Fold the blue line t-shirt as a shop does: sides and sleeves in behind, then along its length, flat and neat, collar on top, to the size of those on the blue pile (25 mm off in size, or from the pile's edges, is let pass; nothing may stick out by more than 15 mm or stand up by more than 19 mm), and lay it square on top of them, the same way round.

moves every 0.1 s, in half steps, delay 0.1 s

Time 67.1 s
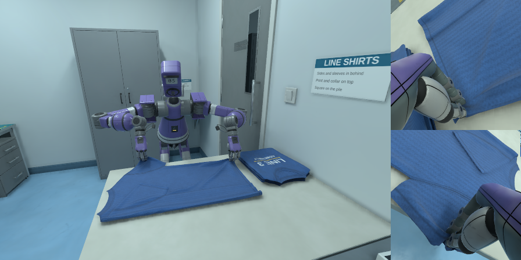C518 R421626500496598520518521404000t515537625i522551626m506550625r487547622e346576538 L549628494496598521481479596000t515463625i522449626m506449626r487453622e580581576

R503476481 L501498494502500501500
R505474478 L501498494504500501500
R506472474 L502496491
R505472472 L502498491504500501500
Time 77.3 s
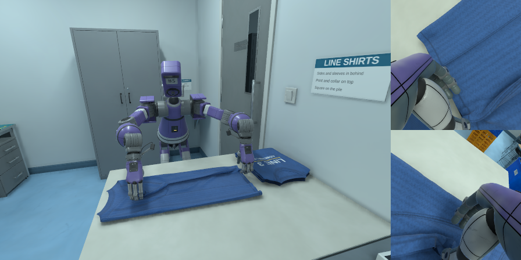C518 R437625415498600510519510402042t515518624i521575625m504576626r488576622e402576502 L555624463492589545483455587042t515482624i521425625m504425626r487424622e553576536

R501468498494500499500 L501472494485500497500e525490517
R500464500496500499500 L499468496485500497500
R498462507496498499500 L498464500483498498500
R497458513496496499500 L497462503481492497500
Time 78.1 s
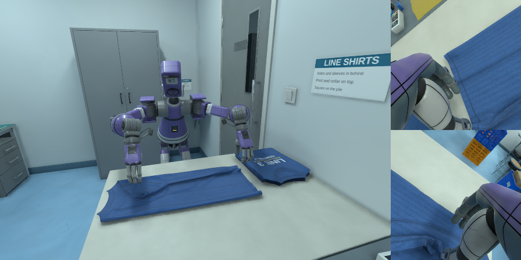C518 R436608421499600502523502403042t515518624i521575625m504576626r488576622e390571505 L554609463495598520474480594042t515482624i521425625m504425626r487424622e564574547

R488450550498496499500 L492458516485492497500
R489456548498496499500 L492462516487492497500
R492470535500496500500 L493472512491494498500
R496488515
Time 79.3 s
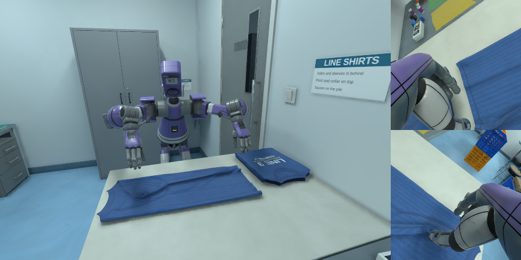C518 R433597432500600500527500404046t553540620i523604622m504598629r487587623e377568509 L552600466497600508467491594042t515482624i521425625m504425626r487424622e569573553

Rt493554460i503525483m501537481r497544480
Rt488530477i501508493m500518487
Rt487513491i500505494m500509492r499510491
Rt494504498r499507493
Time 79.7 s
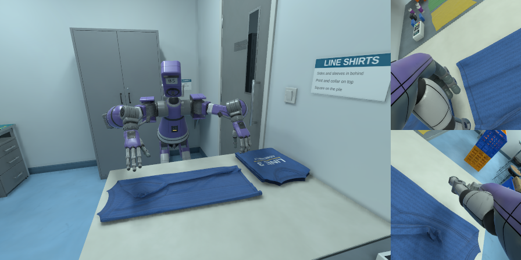C518 R433597432500600500527500404027t560602575i526640601m504648607r483640603e377568509 L552600466497600508467491594042t515482624i521425625m504425626r487424622e569573553

Rm500505495 Lt504498501i500496501m500499500
Rr500503497 Lt529483498i501481499m500488502r500495501
Lt549462486i503458492m500466501r499482501
Lt549443468i505441475m500442491r497451491
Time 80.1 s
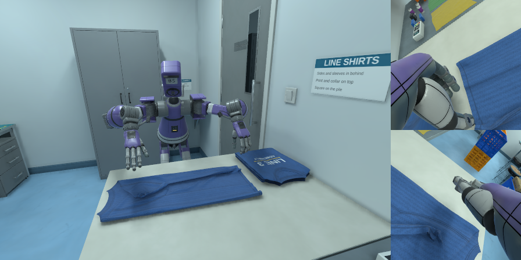C518 R433597432500600500527500404029t556604574i526643596m504653602r482645598e377568509 L552600466497600508467491594044t542468623i522406625m504412628r487418623e569573553

Lt522435456i505455477m500440479r496446484
Lt494447461i503473480m500457477r497457480
Lt485468476i502490490r499480487
Lt489487491m501491491r499490491
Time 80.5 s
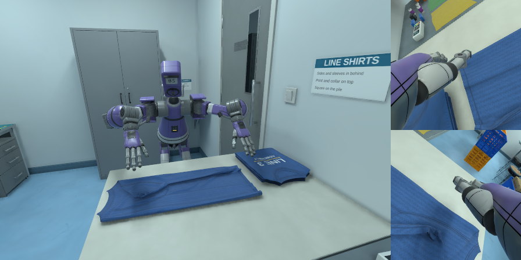C518 R433597432500600500527500404029t556604574i526643596m504653602r482645598e377568509 L552600466497600508467491594033t565404579i526360601m504352608r483365607e569573553

Lt494496498i500498497r499493493
R497508505500498498500 L498508509t496499501i500499499r499495494
R495520514500494498500 L495520522498502499500t497499500m500499499
R491534523498490499500 L490532535496504499500e524512537
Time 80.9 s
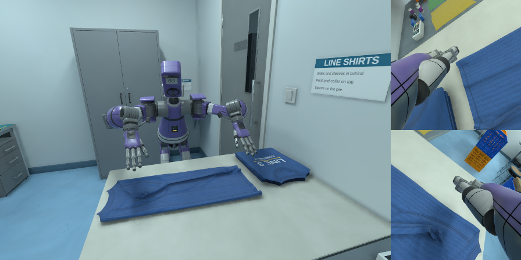C518 R432599433500600500529500404029t556604574i526643596m504653602r482645598e375569510 L552602468497600508468492594030t555397575i527357597m505347602r482356598e571574555

R489544530498488499500 L488542544494506499500e528514549
R486550534498486499500 L486548551494506499500
R486554536498486499500 L485552555494506499500
R485558539498484499500 L484556560493506498500
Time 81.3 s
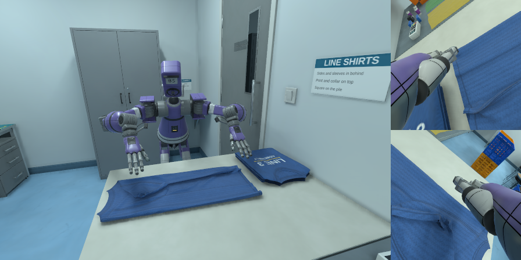C518 R430608439501600498537497407029t556604574i526643596m504653602r482645598e369573514 L549610476498600503471496596029t555396574i527357597m505346602r482356597e575576563

R483562539498484499500 L485560563493506498500
R483560539498484499500 L484558562494508499500
R485558539498484499500 L484556560496508499500
R484556537500484498500 L485554557496506499500
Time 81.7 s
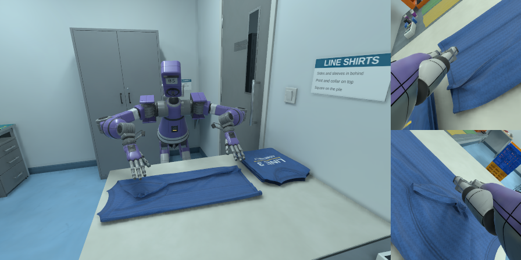C518 R427620448502600495548495412029t556604574i526643596m504653602r482645598e360579521 L546622489500600498476502597029t555396574i527357597m505346602r482356597e580580577

R486554534500486498500 L486552553496504499500
R487548530498488499500 L487546548496504499500
R490540527498488500500 L488538542496504499500
R492528518500492500500 L493526529496504499500
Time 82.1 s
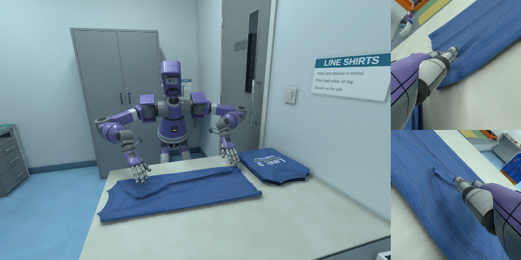C518 R423632455504600494557493418029t556604574i526643596m504653602r482645598e353582529 L543633501501600494480506598029t555396574i527357597m505346602r482356597e583581589

L497512511
R498502500
hold
hold
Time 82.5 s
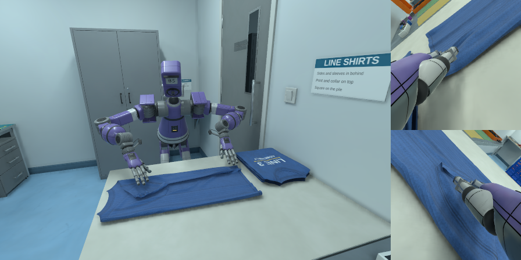C518 R423633456504600494558493419029t556604574i526643596m504653602r482645598e353583530 L542635503501600493481507598029t555396574i527357597m505346602r482356597e583581591

R500500500
L500502500
R502506500 L502506500
R501512498 L502510500
R501518498 L501514498
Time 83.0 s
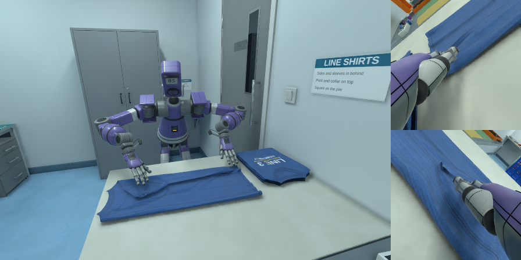C518 R423635456504600495558493419029t556604574i526643596m504653602r482645598e353583530 L542636503501600493481507598029t555396574i527357597m505346602r482356597e583581591

R501520498 L501516498
R501520498 L501516498
R501514498 L500512498
R503508495 L500508498
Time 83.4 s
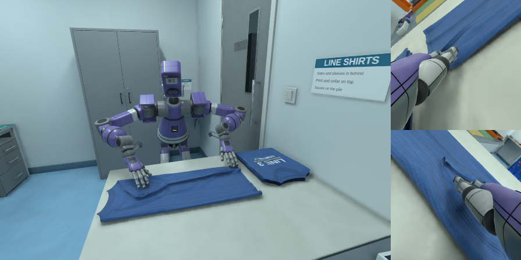C518 R423638456504600495558493419029t556604574i526643596m504653602r482645598e353584529 L543639502501600493481507598029t555396574i527357597m505346602r482356597e582582590

R506504492 L501504496
R508502490 L502502493
R508500490 L504500491
R509500487 L503500489
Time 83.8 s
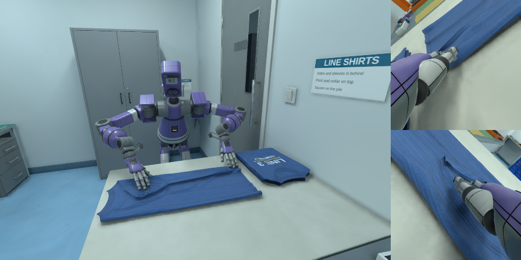C518 R425639454504600495558493419029t556604574i526643596m504653602r482645598e355585528 L543640501501600493481507598029t555396574i527357597m505346602r482356597e582583590

R511500485 L501502487
R512500483 L501502485e499498486
R512500483 L503500485
R514502482 L504500485
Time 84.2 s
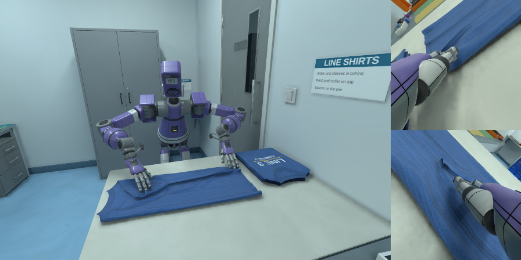C518 R427639451504600495558493419029t556604574i526643596m504653602r482645598e358586526 L543640498501600493481507598029t555396574i527357597m505346602r482356597e582583588

R514500480 L504502485
R516500480e519496483 L503502481
R517500477 L503500479
R517502477 L505500478
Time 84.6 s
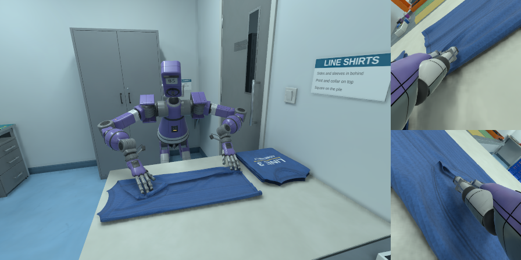C518 R431639446504600495558493419029t556604574i526643596m504653602r482645598e363586521 L544640494501600493481507598029t555396574i527357597m505346602r482356597e581584584

R517502477 L505500478
R517500477 L504500476
R517500477 L504500476
R517500475 L503500477
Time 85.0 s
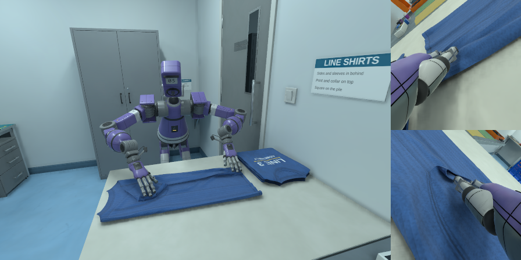C518 R434640441504600495558493419029t556604574i526643596m504653602r482645598e368587518 L545640489501600493481507598029t555396574i527357597m505346602r482356597e580585581

R517498477 L504500476
R515500478 L504500476
R513500478 L505500478
R516500480 L505500478
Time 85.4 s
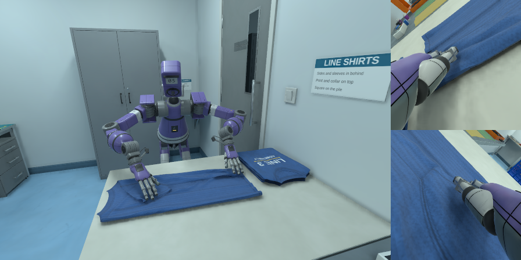C518 R438639436504600495558493419029t556604574i526643596m504653602r482645598e373588514 L546640484501600493481507598029t555396574i527357597m505346602r482356597e579586577

R514500482 L503500479
R512500483 L503500481
R509500485 L504500485
L502500491
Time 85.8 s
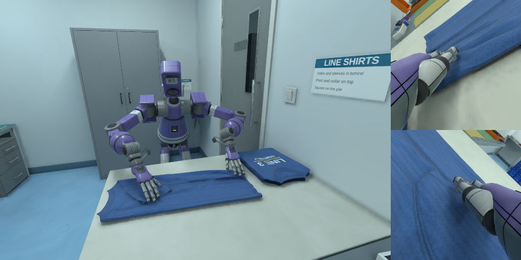C518 R440639433504600495558493419029t556604574i526643596m504653602r482645598e376588513 L547640481501600493481507598029t555396574i527357597m505346602r482356597e578587575

R501500498
hold
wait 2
R500496500 L502496500
R500490500 L502492500
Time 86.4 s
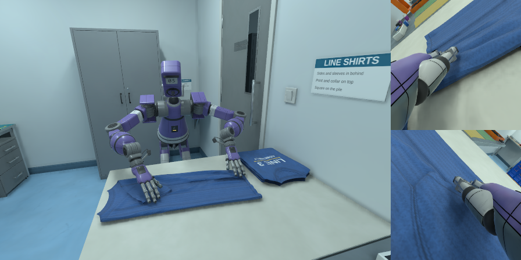C518 R440639432504600495558493419029t556604574i526643596m504653602r482645598e377588512 L547640480501600493481507598029t555396574i527357597m505346602r482356597e578587574

R500482500 L500484500
R500478500 L498480500
R500472500 L500472500
R498466500 L500464500
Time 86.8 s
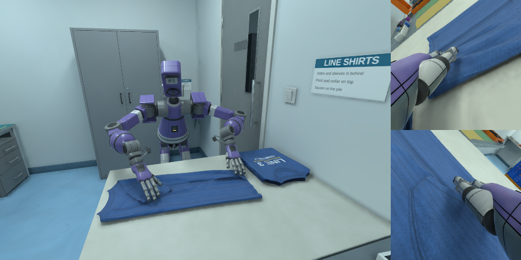C518 R440636432504600494558493419029t556604574i526643596m504653602r482645598e377586512 L547637480501600493481507598029t555396574i527357597m505346602r482356597e578586574

R498460500 L500458500
R500456500 L500454500
R503456503500496502500 L501456498504498501500
R506458509502492501500e495456495 L501458498509494502500
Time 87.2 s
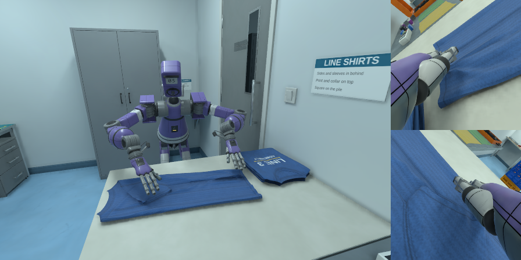C518 R440627432504600494559493419029t556604574i526643596m504653602r482645598e376582511 L547628480501600493481507598029t555396574i527357597m505346602r482356597e578583573

R509460512502490501500e492420494 L501458496509492502500
R510448522503488503500e491406498 L505448497509490502500e497474480
R515432535505488503500e494414501 L507434494511490503500
R519428545505488503500e493438506 L509426494511490503500
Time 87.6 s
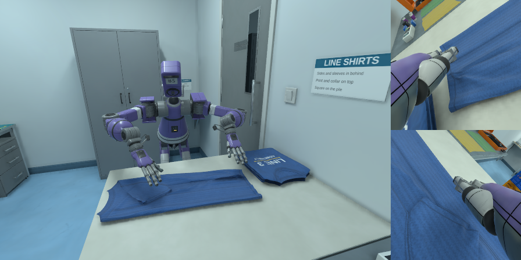C518 R442619435502600496564495423029t556604574i526643596m504653602r482645598e375569511 L548619479500600499476501597029t555396574i527357597m505346602r482356597e578580570

R522432546505488503500e492458508 L509428494511492502500
R521438544505490503500 L509434494509492502500
R517444537502492501500 L507442494507494502500
R512464524502494501500 L505462497504496501500
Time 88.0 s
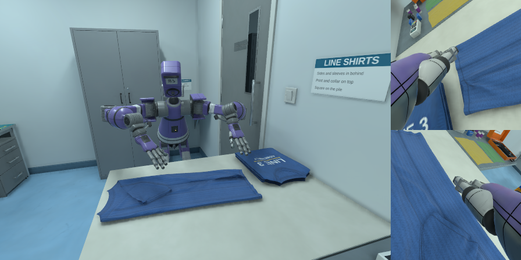C518 R447603446500600499571499429029t556604574i526643596m504653602r482645598e373557512 L550603478497600507469493595029t555396574i527357597m505346602r482356597e575573563

R504488509 L502488500
hold
hold
hold
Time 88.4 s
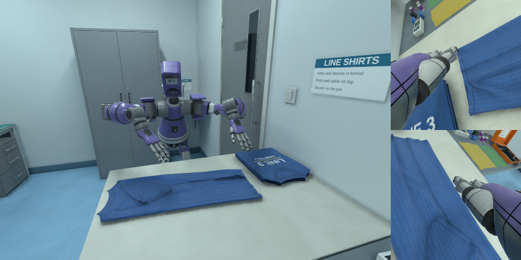C518 R448599448500600500572500431029t556604574i526643596m504653602r482645598e373557512 L550599478497600508468491594029t555396574i527357597m505346602r482356597e575572562

hold
hold
L501502498
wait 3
R475514500500504500500
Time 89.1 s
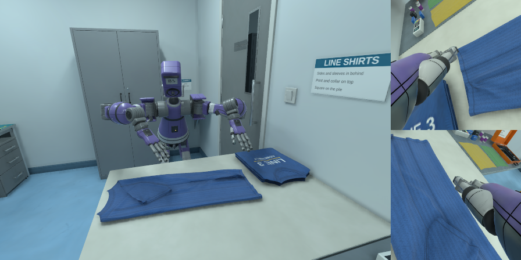C518 R448599448500600500572500431029t556604574i526643596m504653602r482645598e373557512 L550600478497600508468491594029t555396574i527357597m505346602r482356597e575572562

R449526500500510500500
R428536499500514500500
R424538500502512500500
R422540501502514501500
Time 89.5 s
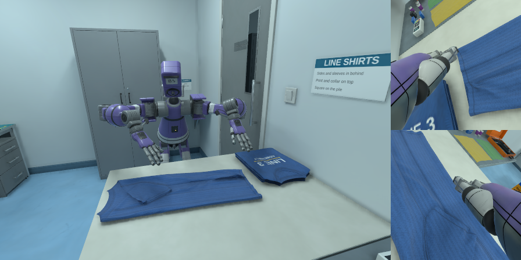C518 R438604448500600500568500426029t556604574i526643596m504653602r482645598e367559516 L550600478497600508468491594029t555396574i527357597m505346602r482356597e575572562

R418540500502516501500e455512536 L500500500
R418542500500516502500e459510535
R422542501500516502500
R431542503502518501500 L500500500
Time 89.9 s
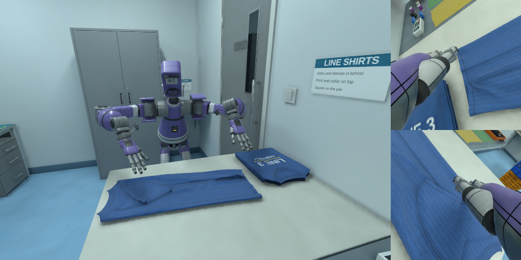C518 R419614448499600501558502419029t556604574i526643596m504653602r482645598e356563524 L550600478497600508468491594029t555396574i527357597m505346602r482356597e575573562

R441540502502520501500
R459538502502520501500
R476534504502518501500
R489532505500514502500
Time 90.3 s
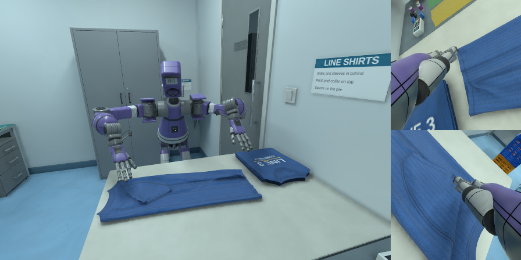C518 R409621448499600503547503412029t556604574i526643596m504653602r482645598e353566528 L550600478497600508468491594029t555396574i527357597m505346602r482356597e575572562

R495532505500510502500
R499530504502508501500
R501526504502506500500
R501526504502506500500
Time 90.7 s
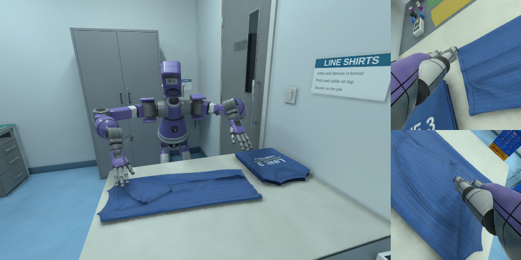C518 R407628449498600504539505408029t556604574i526643596m504653602r482645598e353567528 L550600478497600508468491594029t555396574i527357597m505346602r482356597e575572562

R499524504502508501500
R500520502502508501500
R500518500502506501500
R500516500
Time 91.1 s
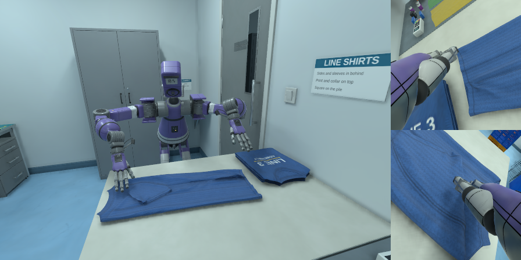C518 R407633450498600506534507406029t556604574i526643596m504653602r482645598e353569527 L550600478497600508468491594029t555396574i527357597m505346602r482356597e575572562

R498512500500504500500
R498510500
R500510500
R500510500
